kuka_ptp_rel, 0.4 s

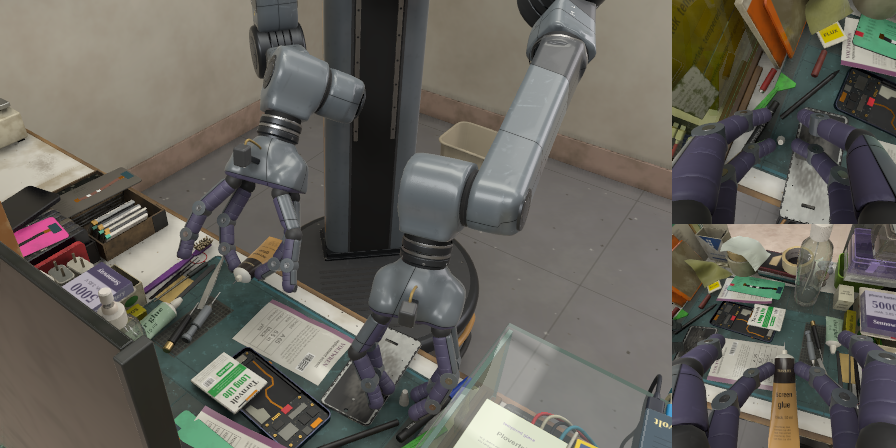R joints -7 0 -10 115 -27 -76 130, 615 -311 110, 56 -34 -75, -51 -86 0, 144, tips 22 -85 177, 22 79 177, -22 22 177, -22 -21 177. L joints 64 -2 -73 32 -124 52 -80, 802 -122 34, 38 -18 -91, -44 -90 0, 31, tips 22 25 176, 22 -25 176, -22 -20 175, -22 20 177. Torso joints 687. Camera 1274 -262 693, -78 10 -62, 12 99 0

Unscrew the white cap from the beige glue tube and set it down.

R: PTP_REL {A1 -0.03, A2 -0.01, A3 -0.03, A4 0.06, A5 -0.03, A6 -0.02, A7 0.00}
R: GRIP(143.9)
L: PTP_REL {A1 0.00, A2 0.16, A3 -0.04, A4 0.28, A5 -0.03, A6 0.06, A7 0.14}
L: GRIP(32.0)
L: SET_ring({ring_x 0.0, ring_y 0.2, ring_z -2.7})
